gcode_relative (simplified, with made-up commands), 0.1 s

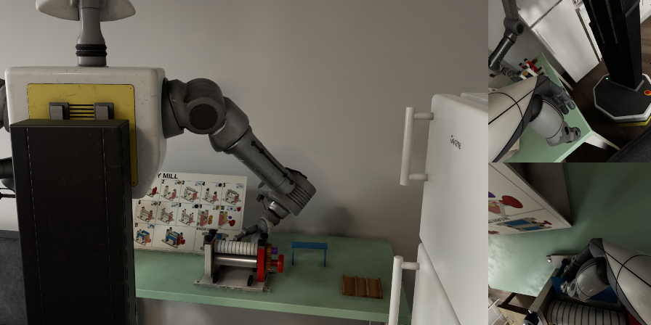R 497 -319 81, -49 86 -14, 17 -7 -98, 2, tips 17 39 134, 24 58 136, 7 57 135, -10 55 132. L 402 267 132, 0 0 -100, 34 94 0, 36, tips 14 -25 134, 26 -77 136, 6 -77 135, -11 -43 71. Base. Camera -1052 -299 707, 98 -3 -21, -3 -100 1

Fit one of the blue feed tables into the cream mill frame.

T1 G91 G1 X0.0 Y0.0 Z0.0 A0.0 B0.0 C0.0 S6.5
T1 M100 (thumb) 0.0 -3.0 0.9
T1 M100 (index) 0.0 3.5 0.3
T1 M100 (middle) 0.0 3.3 0.0
T1 M100 (ring) 0.0 4.0 -0.6
T2 G91 G1 X0.0 Y0.0 Z0.0 A0.0 B0.0 C0.0 S35.7
